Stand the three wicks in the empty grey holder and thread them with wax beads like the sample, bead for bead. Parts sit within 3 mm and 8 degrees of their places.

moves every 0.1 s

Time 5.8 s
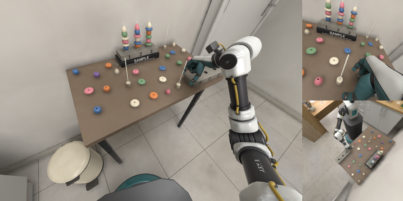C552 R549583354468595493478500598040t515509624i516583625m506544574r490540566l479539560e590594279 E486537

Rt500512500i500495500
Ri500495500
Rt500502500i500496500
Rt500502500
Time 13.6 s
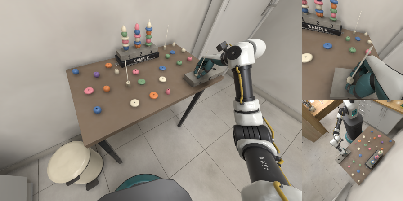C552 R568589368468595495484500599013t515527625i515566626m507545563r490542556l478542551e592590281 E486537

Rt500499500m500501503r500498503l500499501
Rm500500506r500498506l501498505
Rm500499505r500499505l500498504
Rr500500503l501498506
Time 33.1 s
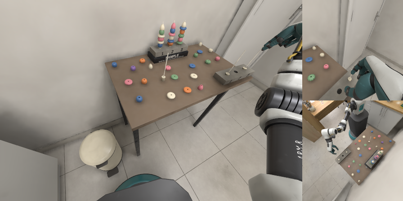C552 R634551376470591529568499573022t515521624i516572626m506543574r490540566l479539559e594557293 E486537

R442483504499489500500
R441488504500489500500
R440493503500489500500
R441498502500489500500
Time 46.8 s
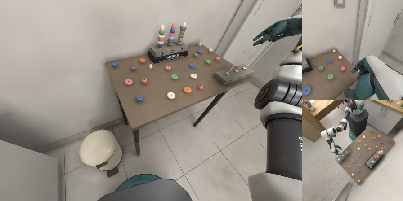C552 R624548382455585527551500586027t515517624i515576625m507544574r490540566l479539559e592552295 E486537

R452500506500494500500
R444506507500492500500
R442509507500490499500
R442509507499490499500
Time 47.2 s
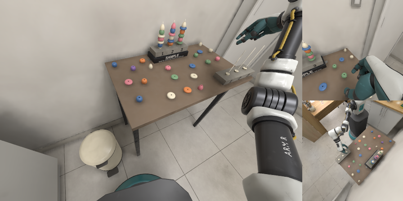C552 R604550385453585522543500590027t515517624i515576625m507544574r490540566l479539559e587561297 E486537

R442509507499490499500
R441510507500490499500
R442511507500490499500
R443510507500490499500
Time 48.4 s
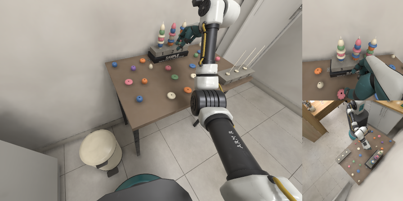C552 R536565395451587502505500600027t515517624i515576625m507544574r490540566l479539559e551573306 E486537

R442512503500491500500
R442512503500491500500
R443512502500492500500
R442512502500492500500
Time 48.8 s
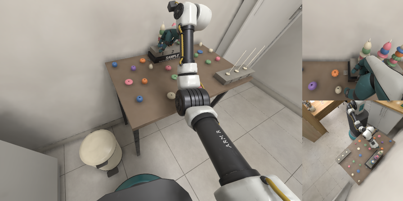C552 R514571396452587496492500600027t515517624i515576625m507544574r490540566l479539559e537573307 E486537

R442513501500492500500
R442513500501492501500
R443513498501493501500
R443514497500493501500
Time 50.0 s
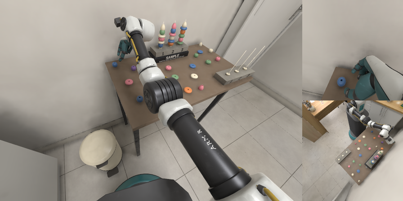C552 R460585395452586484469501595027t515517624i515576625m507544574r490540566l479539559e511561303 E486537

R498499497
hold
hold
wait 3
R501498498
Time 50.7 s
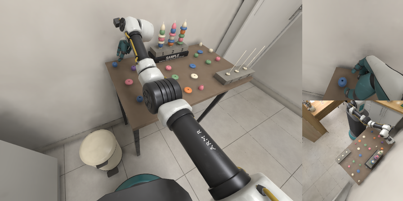C552 R460586395451586484470500595027t515517624i515576625m507544574r490540566l479539559e510561303 E486537

hold
hold
hold
R493505496
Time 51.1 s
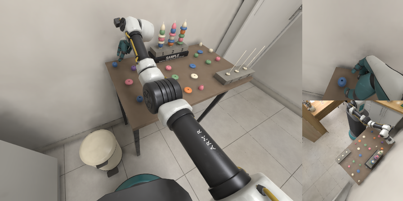C552 R460586395451586484470500595027t515517624i515576625m507544574r490540566l479539559e511561303 E486537

R487512494
R483519493
R485519494
R489518495
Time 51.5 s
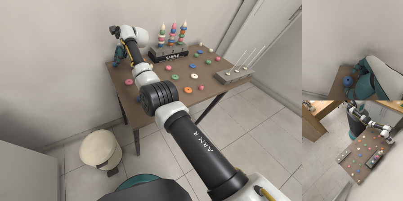C552 R454593393452586484469501595027t515517624i515576625m507544574r490540566l479539559e508562301 E486537

R493514496
R497508497t500505500i500495500m500500499r500500499
R499503497t500503500i500497500m499500500r500500501
Rt500504500i501496500r500500499
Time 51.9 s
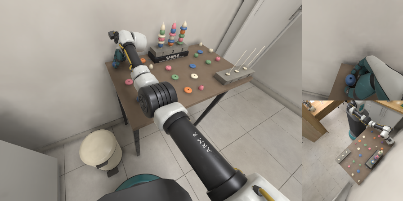C552 R453597393451586484470501595023t515520624i515573625m506543574r490540566l479539559e507563301 E486537

Rt499500500i501500500m500500501r500500501
Rt500499500i499500500
Rt500499500i499500500
hold
Rt500505500i500495500
hold
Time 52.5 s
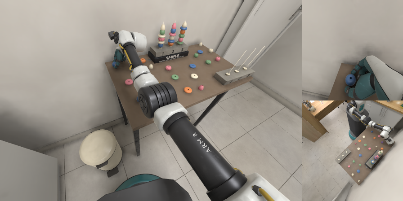C552 R453597393451586484470500595020t515522624i515571625m506543574r490540566l479539559e507563301 E486537

Rt500505500i500495500
Rt500504500i500495500
Rt500504500i500495500
Rt500502499i500497499
Rt500506498i501493498m500500498r500500498l500501499
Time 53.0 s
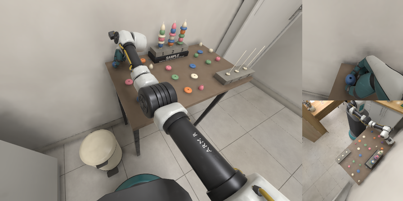C552 R453597393451586484470500595015t515525625i515568626m506543574r490540566l479539559e507563301 E486537

Rt501510497i502489497m500500497r500500497l501500497
R504495498t501511497m500500497
R510490500501501500500t501511498m500500497r500500497l501500497
R521485503501503500500m500500497r500500497
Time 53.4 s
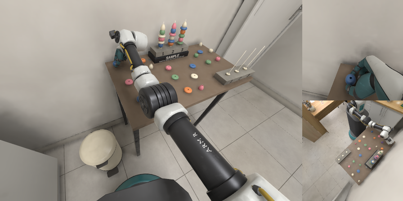C552 R455596393451586485470500595014t515526624i516567625m506544571r490540563l479539556e508564301 E486537

R533481505500506500500m500500497r500500497l500500498
R544479506500508499500m500500497r500500497l500500498
R550478506500509499500
R553479505500509499500i501489497m500500497r500501497l500501498
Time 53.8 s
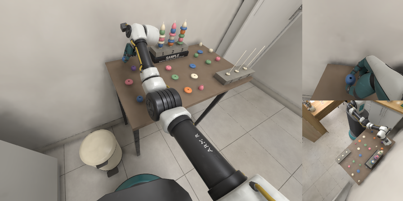C552 R470588396451586490480500598014t515526624i516567625m507544567r490540560l479539554e514571302 E486537

R554480504500510499500
R555480502500510498500m500500497l500501498
R555480500500510498500r499501498l500501499
R555479498500511499500
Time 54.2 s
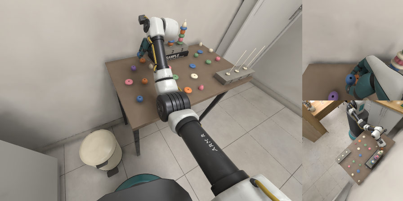C552 R492581398451587497493500600014t515526624i515566625m507544564r490541557l479540552e523576303 E486537

R555480496500511500500m500501499l500501499
R555481494500511500500m500501499r500502499
R555480493500512499500
R555481491500512499500
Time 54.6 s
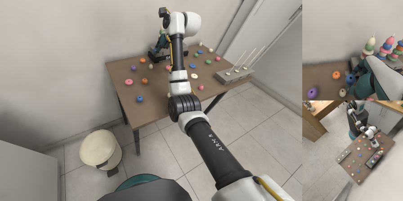C552 R511575397451587504507500600014t515526624i515566625m507545563r490542556l478541551e534579304 E486537

R555480489500512500500
R554481487500512500500
R554481486500512500500
R553481486500512500500
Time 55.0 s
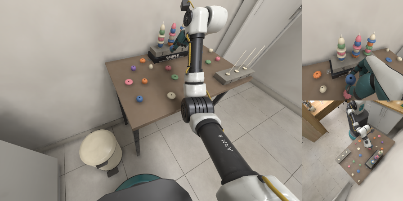C552 R536567392453587513526500597014t515526624i515566625m507545563r490543556l478541551e547581304 E486537

R553481485500512500500
R552481484500512500500
R553482482500512500500
R553481482500513501500
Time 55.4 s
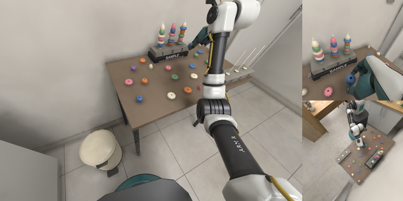C552 R557560387455587521541500591014t515526624i515566625m507545563r490543556l478541551e562580302 E486537

R553481481500513501500
R552481481500513501500
R552482480500513500500
R552483479500513500500
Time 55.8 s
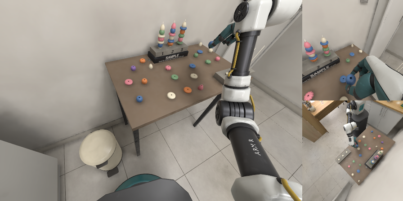C552 R578554380459586529557500582014t515526624i515566625m507545563r490543556l478541551e577577298 E486537

R552484479500513500500
R553485480500514500500
R553487481501514500500
R551490483501514500500
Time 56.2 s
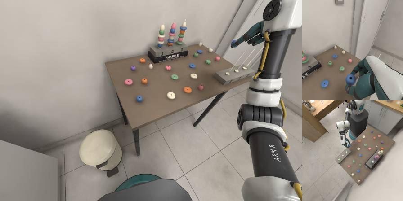C552 R599549372465586536572500570014t515526624i515566625m507545563r490543556l478541551e592573290 E486537

R547495486501513500500
R540499490500511500500
R529502494500508500500
R519502497500505500500
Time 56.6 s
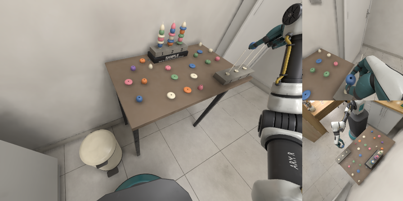C552 R615548369470586541581500559014t515526624i515566625m507545563r490543556l478541551e602570283 E486537

R510501498
R504499499500501500500
hold
hold
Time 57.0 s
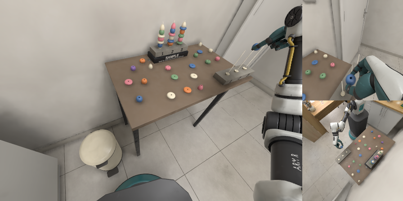C552 R619549368471586542583500557014t515526624i515566625m507545563r490543556l478541551e603570282 E486537

hold
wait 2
R498498499
Rt502511498i501490498
hold
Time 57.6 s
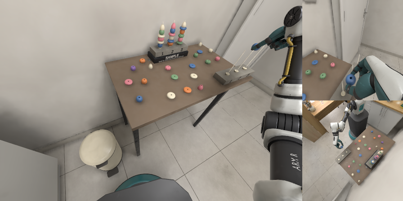C552 R619549369471586542583500556014t515526624i515567625m507545563r490543556l478541551e602570282 E486537

hold
hold
R494498504
R488499509
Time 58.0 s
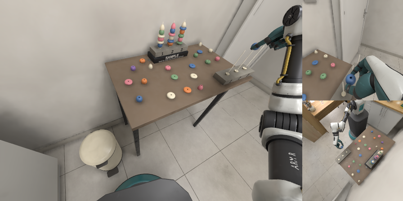C552 R618549369471586542583500556014t516527624i515567625m507545563r490543556l478541551e601570283 E486537

R486502512
R489505509
R494507504
R497508500
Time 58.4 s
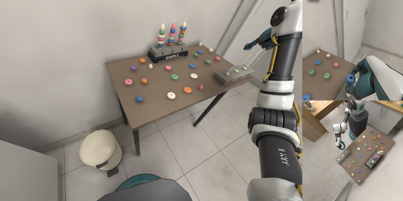C552 R614552373471586542583500556014t516527624i515567625m507545563r490543556l478541551e596572287 E486537

R499510499
R500514499
R500523499
R499532498
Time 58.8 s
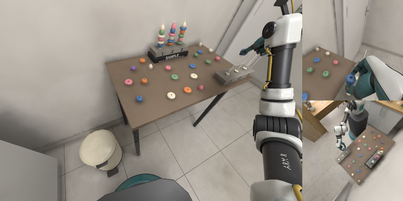C552 R614560373471586542583500556014t516527624i515567625m507545563r490543556l478541551e600575282 E486537

R499540498
R499543498t500510497i502489497
R499543499
R499539499
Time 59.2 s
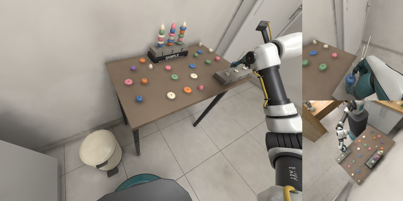C552 R614577374471586542583500556014t515526624i515566625m507545563r490543556l478541551e608579270 E486537

R499531499
R500521498
R500512498
R500505498
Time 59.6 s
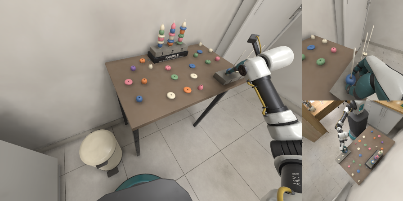C552 R614586373471586542583500556014t515526624i515566625m507545563r490543556l478541551e610580265 E486537

R499500499
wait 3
Rt501506499i501495499
Rt500499500i500499500
Rt500498500i500502500
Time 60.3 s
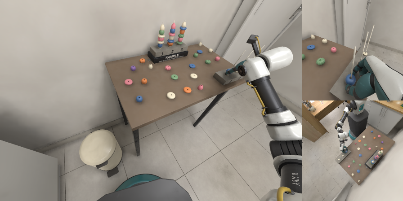C552 R614586374471586542583500556016t515525624i515567625m507545563r490543556l478541551e610580265 E486537

Rt500496500i500504500
Rt500497500i500504500
Ri500503500m500500501
Ri500502500m500499505r500499502l500499501
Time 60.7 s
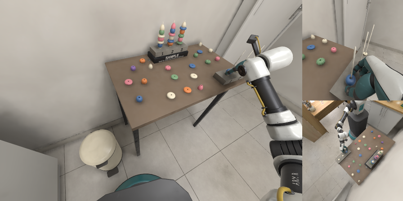C552 R614586374471586542583500556021t515522624i515571625m507545564r490543556l478541551e610580265 E486537

Rm500498507r500498506l500498505
R500492498t500497500i500503500m500499507r500499504l500499504
R500483498m500500506r500497504l501499506
R499470498501500500500t500493500i500507500r500499505
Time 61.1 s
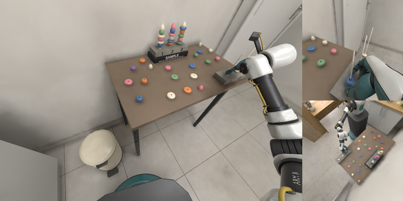C552 R614583373471586542583500556024t515519624i515574625m507543572r490540562l478539557e610580265 E486537

R499460498i500505500r500499505l501499504
R500452498m500500501l500500502
R500449498l500500501
R499449498501500500500
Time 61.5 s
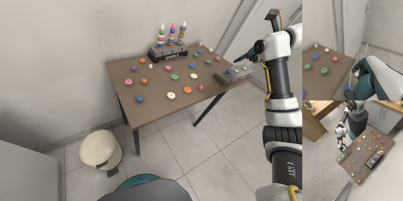C552 R614565373471585543583500556032t515514624i515579625m507543574r490540566l478539559e606577274 E486537

R498451497
R495458498501500501500
R489469500501499501500
R481482503
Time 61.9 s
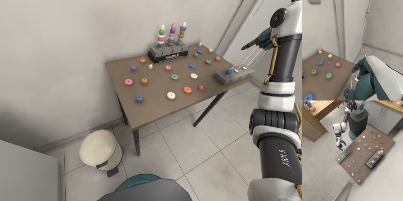C552 R612550373469585544582500557032t515514624i515579625m507543574r490540566l478539559e597573286 E486537

R472493506500498499500
R462501509499497499500
R453507512498496498500
R448510515498496498500
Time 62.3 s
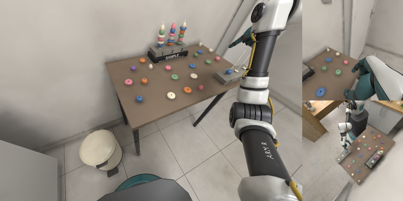C552 R597552378469586541580500560032t515514624i515579625m507543574r490540566l478539559e585575294 E486537

R445512516497496498500
R445513515497496498500
R445513515497496497500
R445513514497496497500
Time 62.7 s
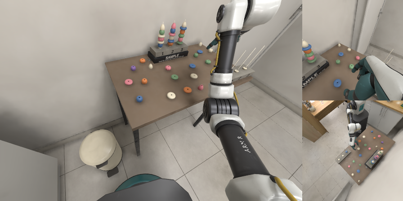C552 R575558384470588536576500565032t515514624i515579625m507543574r490540566l478539559e565579302 E486537

R445513514497496497500
R445513513497497497500
R445513513498497497500
R444512512498497497500
